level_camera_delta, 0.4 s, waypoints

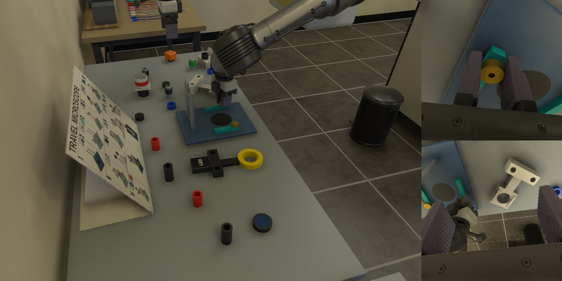R -149 398 1100, 0 100 0, -27 0 96, 94. L 44 648 1021, 0 100 0, 55 0 -84, 24. Base. Camera 694, 0 64 77, 100 1 0

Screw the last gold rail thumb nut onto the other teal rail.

R500500500 L501500500500598500496
